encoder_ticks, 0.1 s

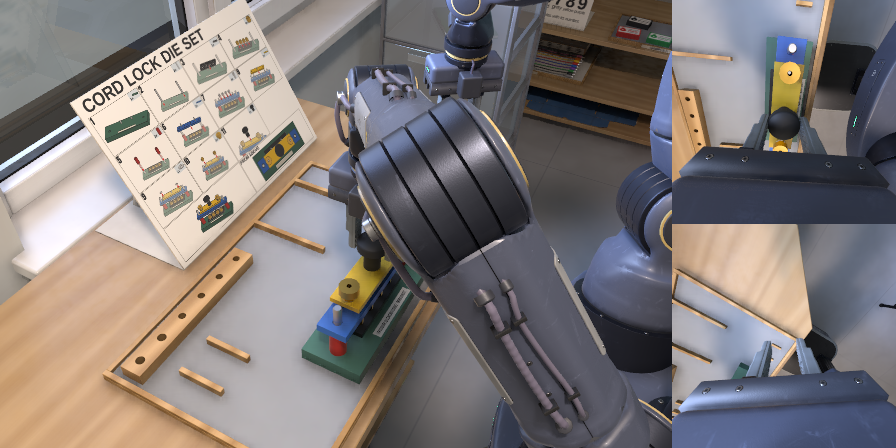R joints -22 9 -31 105 -17 65 52, 392 -307 161, 0 0 -100, -81 -59 0, 35. L joints -18 34 27 97 -31 70 -32, 395 -5 149, 0 1 -100, -100 1 0, 43. Torso joints 425. Base. Camera 147 561 740, 35 -65 -67, -88 -47 0
1798,2147,1695,3246,1855,2788,2642,35,1840,2433,2350,3151,1693,2848,1678,43,425,0,0,2048

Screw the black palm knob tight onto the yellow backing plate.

1798,2147,1695,3246,1855,2788,2642,35,1890,2447,2421,3155,1656,2859,1368,38,425,0,0,2048
